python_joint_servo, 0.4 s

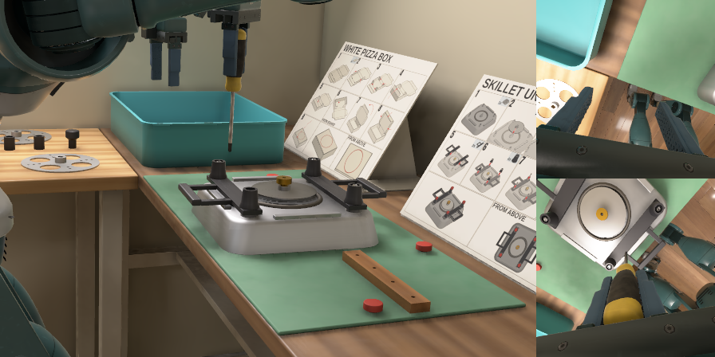R joints 103 22 -84 106 -76 97 -48, 384 -35 1075, 0 0 -100, -73 -68 0, 29. L joints 90 67 -81 116 -87 97 -132, 401 296 1010, 1 -1 -100, 0 -100 1, 80. Torso joints 401. Base. Camera -233 -1226 1241, 49 84 -25, 87 -49 6
right.servo_j([1.794, 0.391, -1.474, 1.844, -1.325, 1.688, -0.841])
right.gripper.move(0.029)
left.servo_j([1.566, 1.178, -1.422, 2.025, -1.513, 1.687, -2.295])
left.gripper.move(0.080)
torso.move(0.401)
base.move(0.000, 0.000, 0.000)

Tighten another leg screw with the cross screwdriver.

right.servo_j([1.744, 0.303, -1.425, 1.773, -1.370, 1.727, -1.760])
right.gripper.move(0.000)
base.move(0.000, 0.000, -0.001)
